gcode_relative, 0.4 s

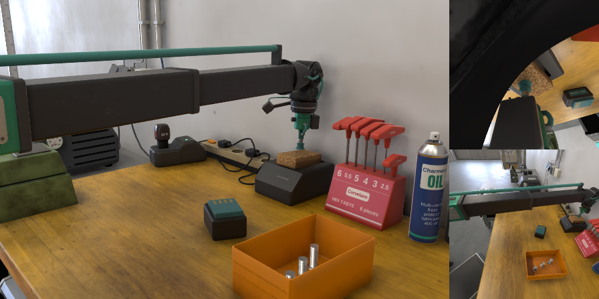R 924 -613 116, -4 4 -100, -94 -33 2, 0. Camera -246 -548 444, 96 11 -27, 11 -99 -1

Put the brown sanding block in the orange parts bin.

G91 G1 X0.2 Y0.0 Z-7.8 A0.0 B0.2 C0.0 S0.0
